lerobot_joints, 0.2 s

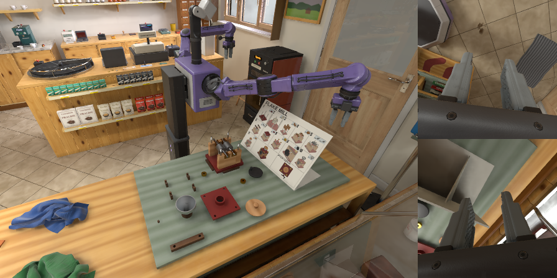R joints 133 63 48 23 50 134 -139, 406 -744 320, -1 0 -100, 69 -73 0, 36. L joints 151 59 43 95 -22 -118 -10, 487 360 321, -1 0 -100, 97 25 -1, 38. Torso joints 791. Base. Camera -438 -1224 816, 34 73 -59, 90 -43 -1
{"right_j1.pos": 133.1, "right_j2.pos": 62.7, "right_j3.pos": 47.7, "right_j4.pos": 23.0, "right_j5.pos": 49.7, "right_j6.pos": 134.0, "right_j7.pos": -138.6, "right_grip.pos": 38, "left_j1.pos": 150.6, "left_j2.pos": 58.5, "left_j3.pos": 43.2, "left_j4.pos": 95.4, "left_j5.pos": -21.9, "left_j6.pos": -118.4, "left_j7.pos": -9.7, "left_grip.pos": 40, "t1.pos": 790.8, "forward.pos": 0.0, "left.pos": 0.0, "turn_left.pos": 0.0}

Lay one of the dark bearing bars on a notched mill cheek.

{"right_j1.pos": 135.4, "right_j2.pos": 64.2, "right_j3.pos": 47.1, "right_j4.pos": 25.8, "right_j5.pos": 48.5, "right_j6.pos": 134.3, "right_j7.pos": -137.6, "right_grip.pos": 38, "left_j1.pos": 151.3, "left_j2.pos": 59.1, "left_j3.pos": 43.1, "left_j4.pos": 96.1, "left_j5.pos": -21.9, "left_j6.pos": -118.8, "left_j7.pos": -9.3, "left_grip.pos": 40, "t1.pos": 790.8, "forward.pos": -38.6, "left.pos": 0.0, "turn_left.pos": 0.0}
